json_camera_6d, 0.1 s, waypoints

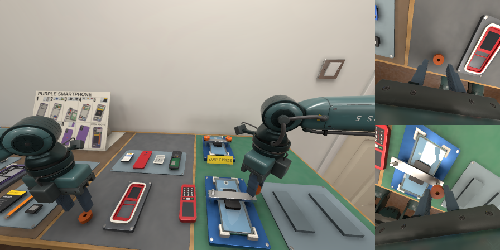R 180 165 334, 0 91 43, 80 -26 54, 28. L -283 207 323, 1 90 43, 100 1 -3, 41. Base. Camera 1207, 0 -90 -43
{"right": {"position": [0.180, 0.165, 0.334], "rotation": [-0.599, -0.340, 0.725, 0.801, -0.256, 0.542], "gripper": 0.028}, "left": {"position": [-0.283, 0.207, 0.323], "rotation": [0.027, -0.427, 0.904, 1.000, 0.006, -0.027], "gripper": 0.041}, "base": [0.000, 0.000, 0.000]}

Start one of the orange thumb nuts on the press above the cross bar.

{"right": {"position": [0.180, 0.166, 0.335], "rotation": [-0.594, -0.343, 0.727, 0.804, -0.254, 0.537], "gripper": 0.000}, "left": {"position": [-0.284, 0.208, 0.323], "rotation": [0.033, -0.429, 0.903, 0.999, 0.009, -0.032], "gripper": 0.041}, "base": [0.000, 0.000, 0.000]}
